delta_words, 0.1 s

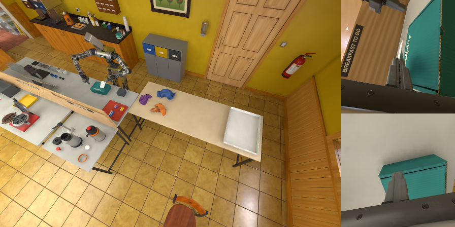R -1389 1581 1534, 0 100 0, 30 0 96, 0. L -1125 1573 1561, -83 17 -53, 6 98 21, 0. Base. Camera 1733, -1 86 51, 100 1 0

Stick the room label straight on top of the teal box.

R right 0 open 1 L left 52 down 1 away 6 tipaway 1 close 1 B500500500
